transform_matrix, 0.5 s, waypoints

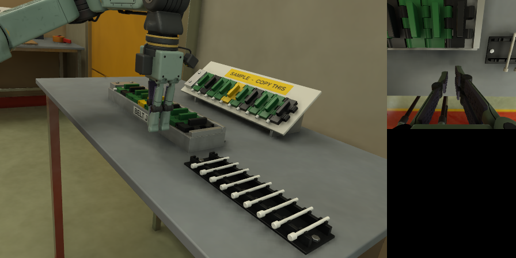R 562 -213 61, 0 1 -100, -2 -100 -1, 16. Base. Camera 243 -734 269, 59 73 -34, 80 -60 11
matrix: 1.000 -0.015 -0.005 0.562 -0.015 -1.000 0.006 -0.213 -0.005 -0.006 -1.000 0.061; gripper: 0.016
base: 0.000 0.000 0.000

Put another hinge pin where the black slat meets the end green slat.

matrix: 1.000 -0.007 0.005 0.558 -0.007 -1.000 -0.001 -0.345 0.005 0.001 -1.000 0.060
